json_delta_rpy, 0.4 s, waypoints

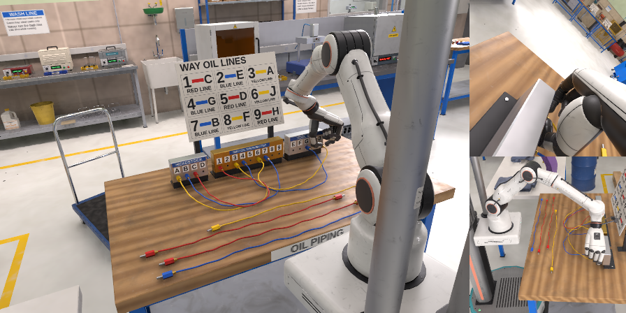R 649 -361 46, -6 0 -100, -8 -100 0, 4, tips 23 49 155, 25 85 157, 9 63 95, -14 57 84, -32 57 76. Base. Camera -306 532 590, 82 -41 -41, -47 -88 -6

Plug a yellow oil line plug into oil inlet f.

{"arm": {"position": {"x": -3.2, "y": -0.2, "z": 0.5}, "grip": 0.02, "thumb": {"thumb_x": 1.2, "thumb_y": 0.4, "thumb_z": -0.4}, "index": {"index_x": 0.0, "index_y": -1.2, "index_z": -0.5}, "middle": {"middle_x": -0.7, "middle_y": -0.5, "middle_z": 8.0}, "ring": {"ring_x": -0.2, "ring_y": 0.2, "ring_z": 7.0}, "little": {"little_x": 1.2, "little_y": -0.7, "little_z": 6.1}}, "base": {"forward": -0.2, "left": 0.0, "turn_left": 0.0}}
